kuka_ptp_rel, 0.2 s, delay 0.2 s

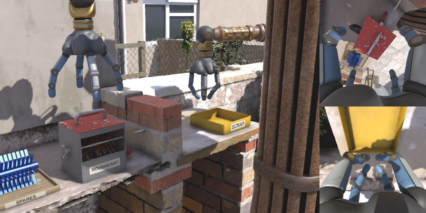R joints 42 69 -101 114 66 -89 17, 565 -102 125, -1 0 -100, 55 83 0, 30, tips 0 -25 179, 25 0 179, 0 25 179, -25 0 179. L joints 107 119 -115 139 93 -52 110, 321 537 272, 0 0 -100, -8 -100 0, 191, tips 0 106 179, 105 0 179, 0 -105 179, -105 0 179. Torso joints 396. Base. Camera -693 857 488, 84 -48 -25, -50 -87 -1

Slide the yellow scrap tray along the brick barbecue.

R: PTP_REL {A1 0.13, A2 -1.76, A3 -1.85, A4 -2.17, A5 -2.16, A6 1.82, A7 -1.07}
R: GRIP(30.4)
L: PTP_REL {A1 -0.28, A2 -0.88, A3 -0.48, A4 0.06, A5 -1.25, A6 -0.22, A7 -7.60}
L: GRIP(191.9)
